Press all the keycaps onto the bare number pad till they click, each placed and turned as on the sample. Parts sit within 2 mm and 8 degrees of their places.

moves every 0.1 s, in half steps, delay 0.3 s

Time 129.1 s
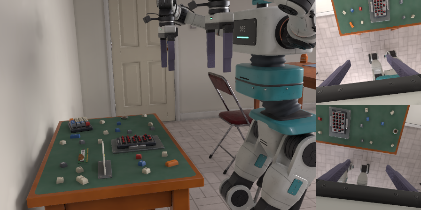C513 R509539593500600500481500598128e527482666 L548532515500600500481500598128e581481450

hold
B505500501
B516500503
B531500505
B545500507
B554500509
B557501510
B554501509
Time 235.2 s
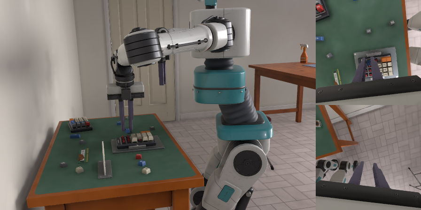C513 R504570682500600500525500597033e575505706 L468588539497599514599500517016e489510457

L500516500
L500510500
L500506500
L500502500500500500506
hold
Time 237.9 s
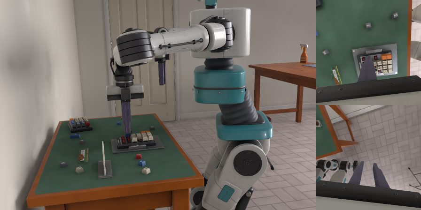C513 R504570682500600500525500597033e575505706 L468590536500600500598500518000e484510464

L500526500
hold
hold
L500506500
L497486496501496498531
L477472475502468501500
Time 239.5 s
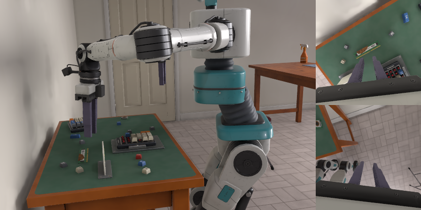C513 R504570682500600500525500597033e575505706 L438582505492600501508500600031e496507451

L454536448496434507500
L475528470496456504500
L488520487496474503500
L496510496499488502500
hold
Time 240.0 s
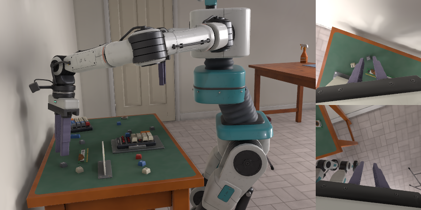C513 R504570682500600500525500597033e575505706 L421590486490599491435500576031e492509454

L499500502
hold
L499502502500502500495
L500514500500508500500
L500526500500514500500
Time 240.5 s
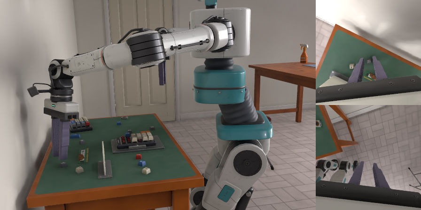C513 R504570682500600500525500597033e575505706 L420592485490599490429500570031e491511456

L500528500500510500500
L498522499
L500514500
L500508500
hold
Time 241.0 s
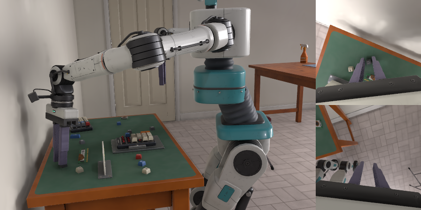C513 R504570682500600500525500597033e575505706 L420597485489599491434500575026e491512456

hold
L500500500500500500488
hold
hold
hold
hold
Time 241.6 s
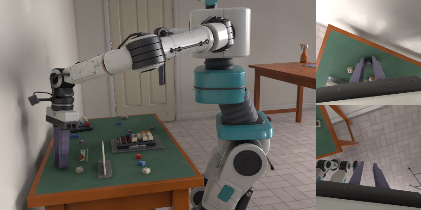C513 R504570682500600500525500597033e575505706 L420598485489599490434500575026e491513456

hold
L500482500
L501466503500506500500
L513462511500532500500
L525466521500562500500e523478476
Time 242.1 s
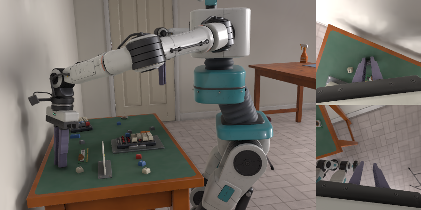C513 R504570682500600500525500597033e575505706 L420598485489599490434500575016e491513456

L533464528500584500500
L539462533500596500500
L544468538501602498500
L549476540499602497500
L551480541500602500500
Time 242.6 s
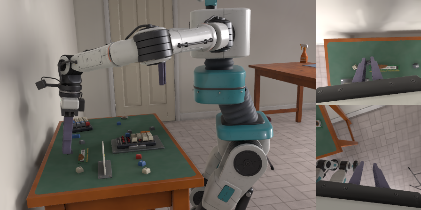C513 R504570682500600500525500597033e575505706 L424589489486599496470500595016e496509451

L553484542501602498500e518490487
L554490540501602498500e510492494
L554494540500602500500e506496496
L556502539500602500500
L558506540501602498500
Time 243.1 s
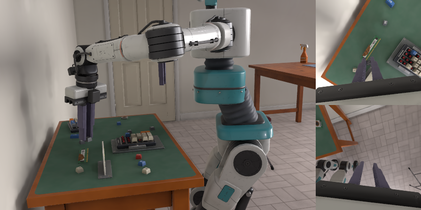C513 R504570682500600500525500597033e575505706 L439582501489599510569500573016e503507445

L558510540501602498500
L556510539500602500500
L555510537500602500500e480498512
L555510537500602500500
L555510537500602500500
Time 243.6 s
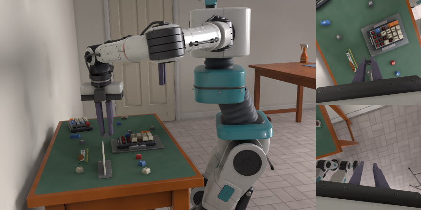C513 R504570682500600500525500597033e575504706 L454583510501599515600500494016e503507445

L555510534501598498500
L543512526501584498500
L529514517500566500500
L516512508500544500500
L506508505501524498500
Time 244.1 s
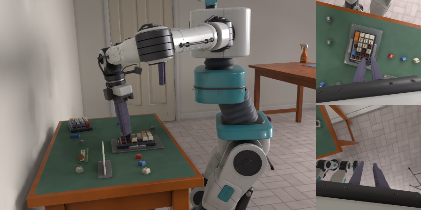C513 R504570682500600500525500597033e575505706 L470586521513599507546500411016e497508450

L502504501501510498500
hold
hold
hold
L500504500499500502500
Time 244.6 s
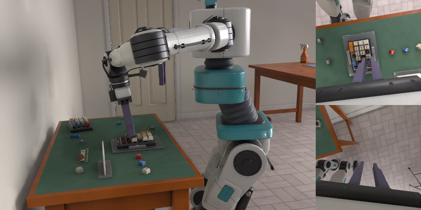C513 R504570682500600500525500597033e575505706 L473588523515599503517500402016e493510453

L502510501
L502510501
L500508500e496494503
L498506499e496492503
L498502499500500500506
hold
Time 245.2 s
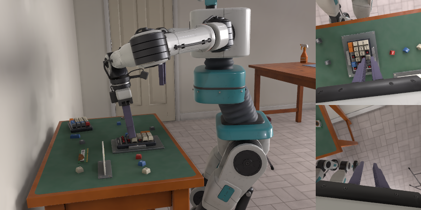C513 R504570682500600500525500597033e575505706 L473589523514599502518500402016e493510453

hold
hold
L499500502501500503500
L489494499496500516500
L482490496495500529500
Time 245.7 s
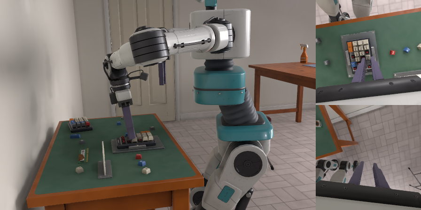C513 R504570682500600500525500597033e575506706 L473590523514599502518500402018e493509453

L487492498496500521500
L496496500
hold
L500500500500500500478
hold
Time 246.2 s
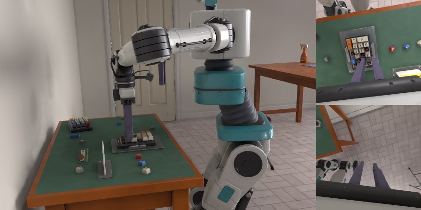C513 R504570682500600500525500597033e575506706 L471589522500600500518500402022e494509452

hold
hold
hold
hold
hold
